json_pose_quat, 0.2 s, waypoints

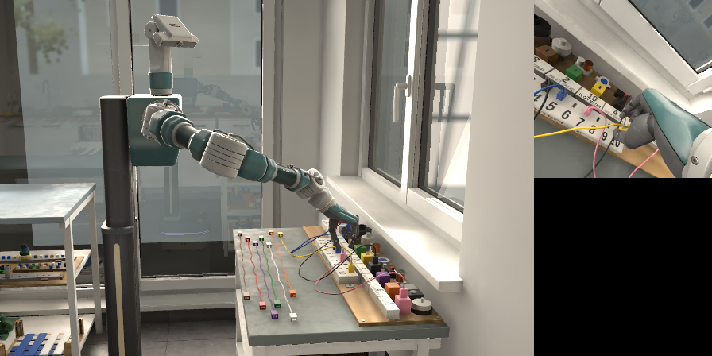R 597 -276 912, 5 0 -100, 100 -1 5, 11, tips 15 28 124, 15 65 126, 7 44 74, -10 41 66, -21 40 59. Base. Camera 187 -1806 1434, 11 97 -20, 99 -11 1
{"arm": {"position": [0.597, -0.276, 0.912], "rotation": [0.018, 0.710, 0.704, 0.020], "gripper": 0.011, "thumb": [0.015, 0.028, 0.124], "index": [0.015, 0.065, 0.126], "middle": [0.007, 0.044, 0.074], "ring": [-0.010, 0.041, 0.066], "little": [-0.021, 0.040, 0.059]}, "base": [0.000, 0.000, 0.000]}

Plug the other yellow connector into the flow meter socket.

{"arm": {"position": [0.554, -0.146, 0.929], "rotation": [-0.059, 0.711, 0.693, 0.099], "gripper": 0.012, "middle": [0.007, 0.044, 0.075], "ring": [-0.010, 0.041, 0.065]}}
